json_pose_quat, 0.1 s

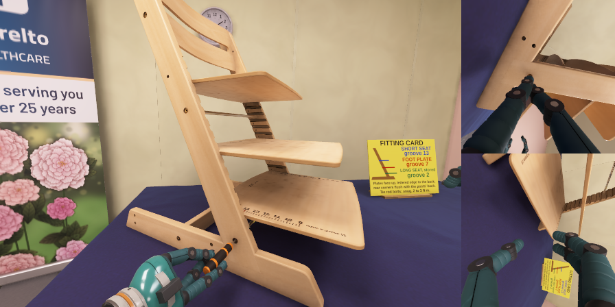R 492 -389 239, 83 25 -50, 47 15 87, 46, tips 0 -32 145, 12 31 147, -12 31 146. L 542 49 112, 86 -51 -6, 32 43 85, 0, tips 0 -11 148, 12 -15 157, -12 -38 157. Base. Head 0 9. Camera 200 0 360, 99 0 -15, 0 -100 0
{"right": {"position": [0.492, -0.389, 0.239], "rotation": [0.301, 0.511, 0.698, 0.402], "gripper": 0.046, "thumb": [0.000, -0.032, 0.145], "index": [0.012, 0.031, 0.147], "middle": [-0.012, 0.031, 0.146]}, "left": {"position": [0.542, 0.049, 0.112], "rotation": [0.665, 0.511, 0.520, 0.162], "gripper": 0.000, "thumb": [0.000, -0.011, 0.148], "index": [0.012, -0.015, 0.157], "middle": [-0.012, -0.038, 0.157]}, "base": [0.000, 0.000, 0.000], "head": [-0.002, 0.150]}

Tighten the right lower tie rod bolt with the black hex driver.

{"right": {"position": [0.492, -0.390, 0.239], "middle": [-0.012, 0.031, 0.147]}, "left": {"position": [0.543, 0.043, 0.113], "rotation": [0.661, 0.526, 0.506, 0.177], "thumb": [0.000, -0.054, 0.101], "index": [0.012, -0.011, 0.156], "middle": [-0.012, 0.026, 0.139]}}
